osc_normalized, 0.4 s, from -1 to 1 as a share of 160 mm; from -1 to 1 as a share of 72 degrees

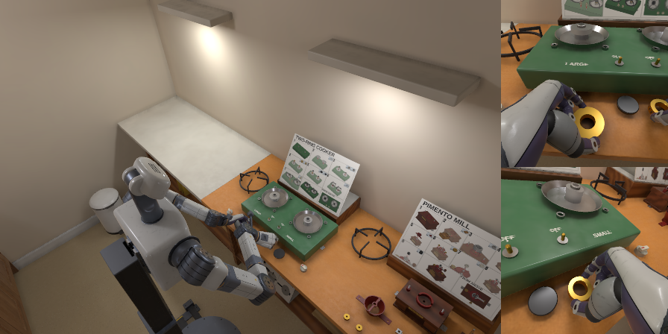R 523 -42 884, 26 22 -94, 65 -76 0, 23, tips 15 19 124, 15 71 125, 6 44 67, -10 40 59, -21 40 53. L 492 104 881, 21 -56 -81, -94 -35 0, 33, tips 15 -12 124, 15 -77 125, 6 -44 67, -10 -40 59, -21 -40 54. Base. Camera -112 -878 2323, 43 62 -66, 76 -64 -11

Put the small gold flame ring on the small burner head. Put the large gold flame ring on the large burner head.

[0.045, -0.022, 0.443, 0.000, 0.002, 0.031, 0.84, 0.003, 0.024, -0.006, 0.002, -0.020, -0.005, 0.000, 0.007, -0.012, -0.006, 0.007, -0.012, 0.000, 0.000, 0.000, 0.105, 0.011, 0.422, 0.000, 0.001, 0.034, 0.62, 0.000, 0.000, 0.000, 0.000, 0.000, 0.000, 0.000, -0.007, -0.012, 0.001, -0.006, -0.016, -0.003, -0.008, -0.013, 0.000, 0.000, 0.000]
